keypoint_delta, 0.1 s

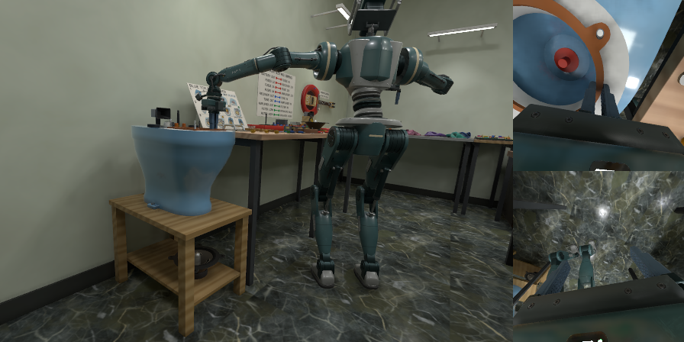R 828 -177 1699, 0 100 -1, 100 0 3, 110. L -197 27 1203, 0 100 0, 60 0 80, 11. Base. Camera 846, 1 18 98, 100 -5 0

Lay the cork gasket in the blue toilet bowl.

R500500500500500500500500500 L500501500507500510493500490
